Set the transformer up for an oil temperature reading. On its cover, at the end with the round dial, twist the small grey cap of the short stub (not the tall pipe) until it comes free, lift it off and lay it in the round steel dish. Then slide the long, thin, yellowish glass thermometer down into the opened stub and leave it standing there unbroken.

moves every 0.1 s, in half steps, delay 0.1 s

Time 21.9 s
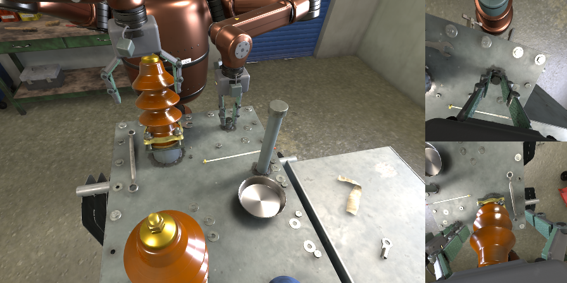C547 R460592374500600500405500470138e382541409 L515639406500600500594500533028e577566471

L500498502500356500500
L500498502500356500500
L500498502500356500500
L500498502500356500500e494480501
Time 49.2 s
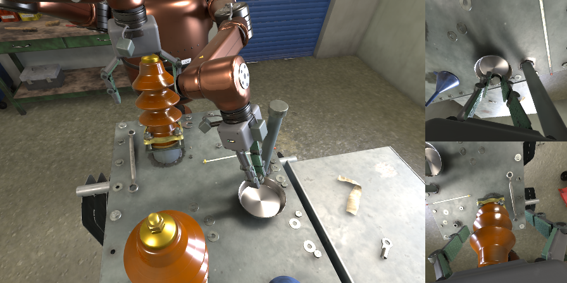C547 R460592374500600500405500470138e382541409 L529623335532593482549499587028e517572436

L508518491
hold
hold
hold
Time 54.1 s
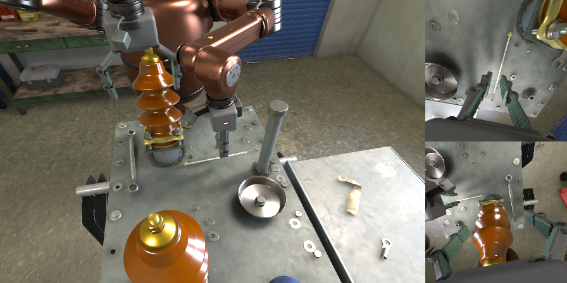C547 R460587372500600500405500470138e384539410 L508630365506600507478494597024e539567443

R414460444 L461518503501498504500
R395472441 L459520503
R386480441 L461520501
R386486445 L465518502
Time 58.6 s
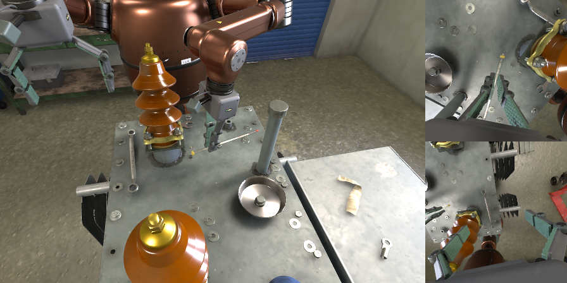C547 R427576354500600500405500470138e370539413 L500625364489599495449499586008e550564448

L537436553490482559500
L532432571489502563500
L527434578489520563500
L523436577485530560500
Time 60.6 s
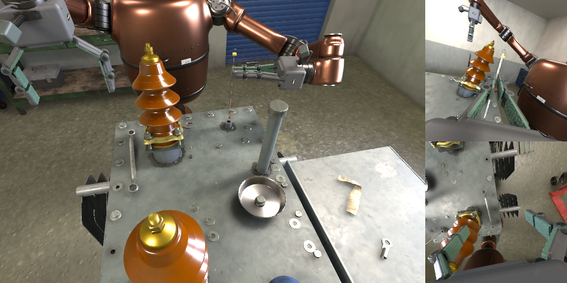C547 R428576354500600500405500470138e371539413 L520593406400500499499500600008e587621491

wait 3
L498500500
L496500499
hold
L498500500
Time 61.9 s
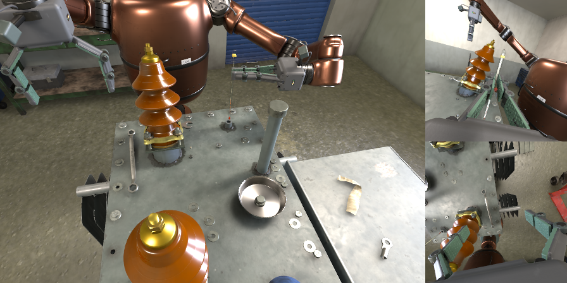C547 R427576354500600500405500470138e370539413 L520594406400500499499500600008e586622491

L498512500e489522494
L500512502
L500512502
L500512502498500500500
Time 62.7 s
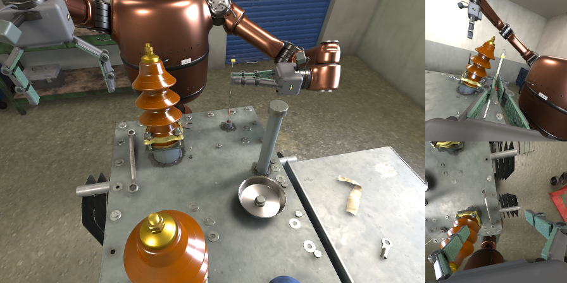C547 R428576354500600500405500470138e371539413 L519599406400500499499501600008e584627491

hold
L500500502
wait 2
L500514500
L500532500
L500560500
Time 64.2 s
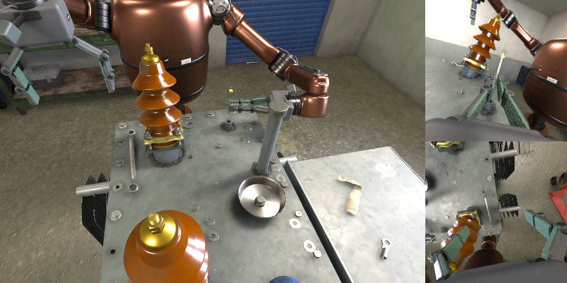C547 R428576354500600500405500470138e370539413 L519625406400500499499501600008e580638494

hold
hold
hold
hold
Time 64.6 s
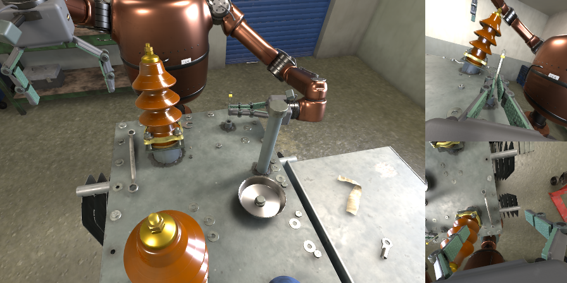C547 R427576354500600500405500470138e370539413 L519629406400500499499501600008e579640495

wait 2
L500502500
L500506500
L500510500
L500514500
L500514502
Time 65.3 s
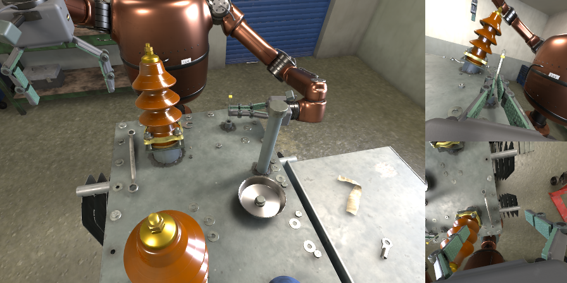C547 R427576354500600500405500470138e370539413 L519630406400500499499501600008e579640495

L500514502
L500514502
L500500500
hold
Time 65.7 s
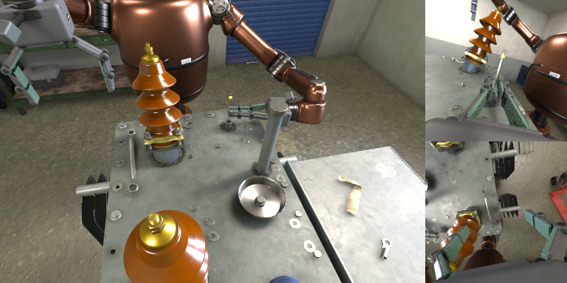C547 R427576354500600500405500470138e370539413 L519631406400500499499501600008e578641495

hold
hold
hold
hold
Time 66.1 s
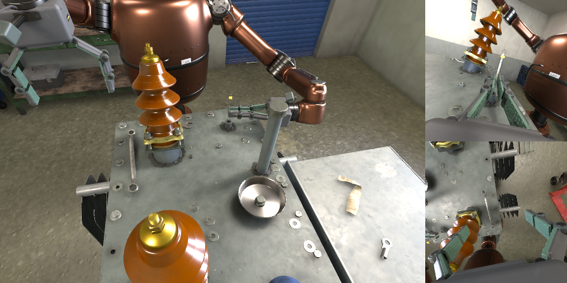C547 R427576354500600500405500470138e370539413 L519631406400500499499501600008e578641495

L500500502500500500532
hold
hold
hold
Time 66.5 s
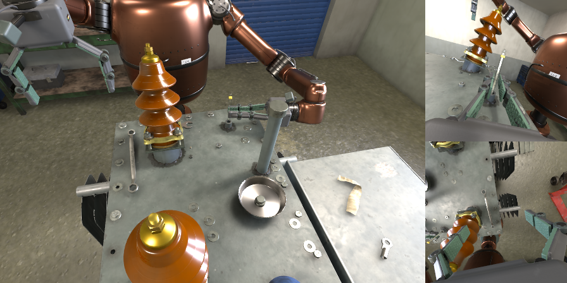C547 R428576354500600500405500470138e370539413 L519631406400500499499501600018e578641495

hold
hold
hold
hold
L504496501
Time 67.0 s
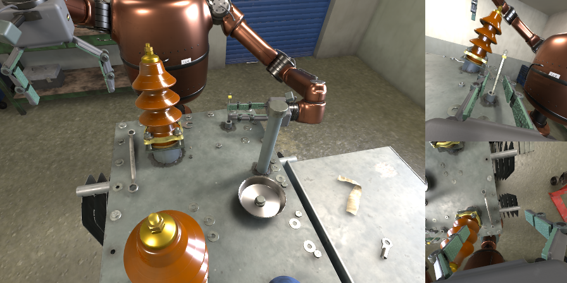C547 R428576354500600500405500470138e370539413 L519631406400500499499501600040e578641495

L518492501
L540486501
L567480502
L581476502
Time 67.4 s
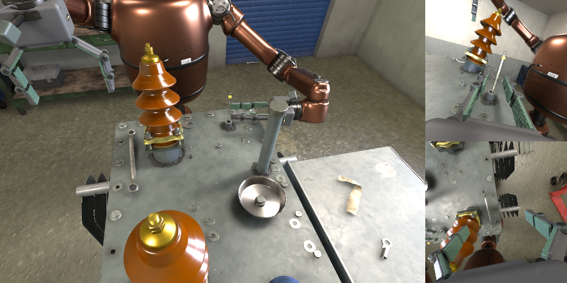C547 R427576354500600500405500470138e370539413 L523630406400500499499501600040e579640495

L575476501
L557482502
hold
L512494502
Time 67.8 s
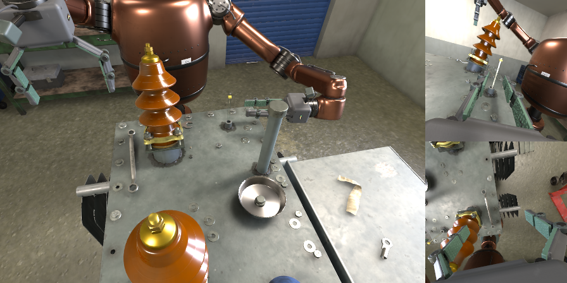C547 R428576354500600500405500470138e370539413 L535626406400500499499501600040e581636493

hold
hold
hold
hold
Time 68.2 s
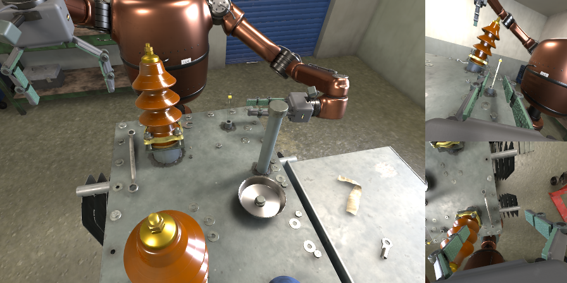C547 R427576354500600500405500470138e370539413 L535626406400500499499501600040e581635493

hold
hold
hold
hold
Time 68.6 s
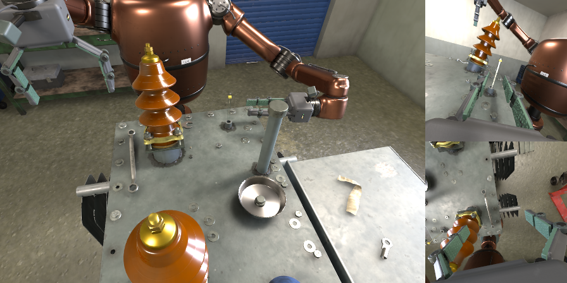C547 R427576354500600500405500470138e370539413 L535626406400500499499501600040e581635493

done
